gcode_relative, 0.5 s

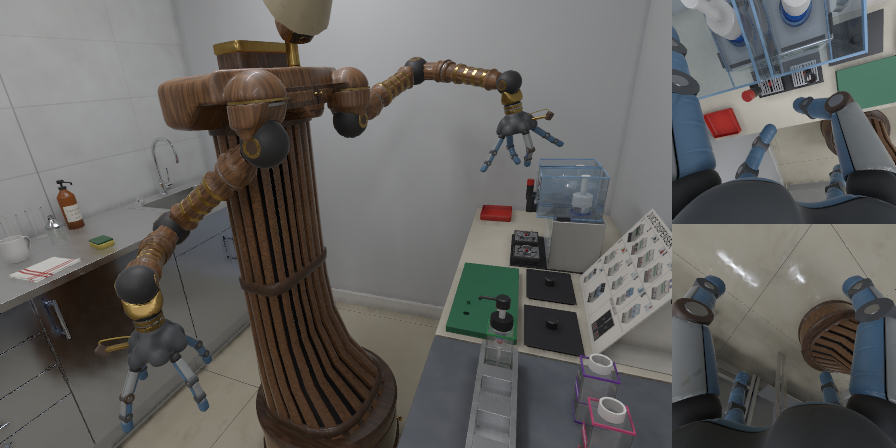R 2 -616 57, 0 0 -100, 0 100 0, 195, tips 0 -110 179, 109 0 179, 0 109 179, -109 0 179. L 635 516 367, 22 6 -97, 54 -84 7, 43, tips 0 31 179, 146 0 157, 0 -31 179, -143 0 160. Base. Camera 726 -983 695, -49 80 -36, 87 49 -9

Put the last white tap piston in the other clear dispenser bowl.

T1 G91 G1 X0.3 Y0.0 Z0.0
T2 G91 G1 X-22.9 Y-66.3 Z-17.1 A-3.8 B1.0 C12.9 S42.8
